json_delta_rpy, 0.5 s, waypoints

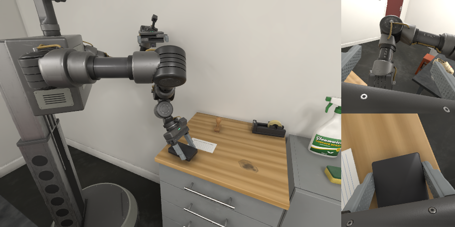R 522 -321 34, 38 -45 -81, -79 -61 -3, 72. L 455 -48 466, -14 -99 -7, -99 14 -1, 110. Camera 283 -891 516, 25 86 -44, 96 -29 -2

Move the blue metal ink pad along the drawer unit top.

{"right": {"position": {"x": -40.1, "y": 48.2, "z": -14.7}, "rotation": {"roll": -0.1, "pitch": 0.8, "yaw": -0.6}, "grip": 0.87}, "left": {"position": {"x": -0.2, "y": 0.2, "z": 0.1}}}
